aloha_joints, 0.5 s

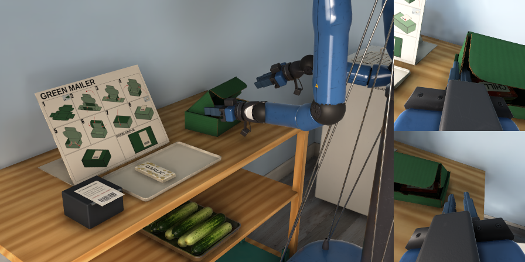R joints -20 -21 117 -19 -35 -2, 487 -109 146, 88 13 -45, 31 -88 35, 22. L joints -21 -14 90 -96 -29 103, 532 159 93, 98 15 -16, 16 -99 3, 6. Torso joints 738. Base. Camera -524 1486 731, 59 -70 -39, -77 -64 0
[-0.364, -0.236, 1.566, -1.673, -0.512, 1.805, 0.07, -0.356, -0.366, 2.043, -0.331, -0.609, -0.035, 0.24, 0.738, 0.000, 0.000, 0.000]

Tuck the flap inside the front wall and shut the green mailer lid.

[-0.364, -0.235, 1.564, -1.680, -0.512, 1.811, 0.00, -0.314, -0.101, 2.230, -0.083, -1.394, -0.885, 0.66, 0.738, 0.000, 0.000, 0.000]
